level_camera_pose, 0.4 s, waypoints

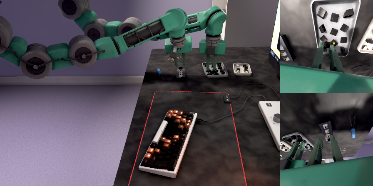R 151 494 1126, 13 94 31, -99 9 14, 23. L 296 541 1153, 0 100 0, 93 0 -36, 18. Base. Camera 561, -3 49 87, 100 7 0
R538624531513594531401509514023 L574635538500600500593500464018 B500500500

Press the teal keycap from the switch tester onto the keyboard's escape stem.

R538625534 L565623544501599488596496474018
